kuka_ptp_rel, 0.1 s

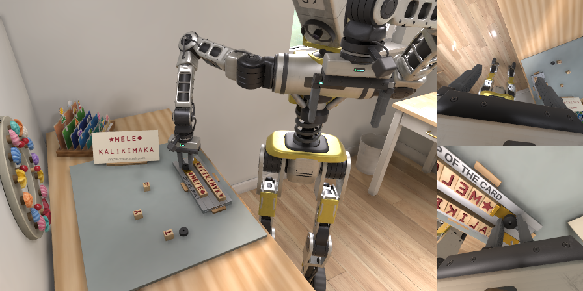R joints 80 131 -128 131 -118 53 10, 90 -446 50, 0 0 -100, -5 -100 0, 26. L joints 136 0 -113 59 -40 98 -127, 442 -13 475, 0 0 -100, 0 -100 0, 110. Torso joints 486. Base. Camera 1026 -171 766, -83 -13 -54, -16 99 0

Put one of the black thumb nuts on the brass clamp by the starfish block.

R: PTP_REL {A1 -0.04, A2 0.06, A3 0.12, A4 0.05, A5 0.08, A6 0.08, A7 11.39}
R: GRIP(0.0)
L: PTP_REL {A1 0.03, A2 -0.03, A3 0.02, A4 -0.11, A5 0.01, A6 0.09, A7 -0.03}
